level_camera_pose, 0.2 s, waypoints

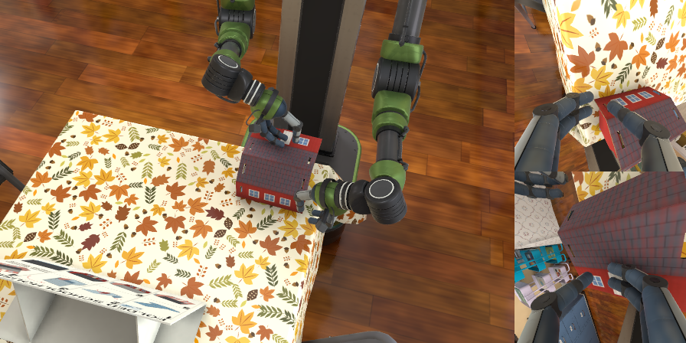R 103 979 840, 48 86 -14, -80 50 33, 20, tips 0 -19 145, 12 19 147, -12 18 147. L 148 1033 659, -33 91 25, -85 -40 35, 20, tips 0 19 145, 12 -18 146, -12 -18 147. Base. Camera 1113, 2 80 60, 100 -3 0
R526745460548586486420550533020t500500500i500500500m500500500 L537758415467591525415460535020t500500500i500500500m500500500 B500500500

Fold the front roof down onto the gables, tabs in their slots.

R526745460548586486420550533022i500504501 L529760414466585540418452533020t500501500i500499500
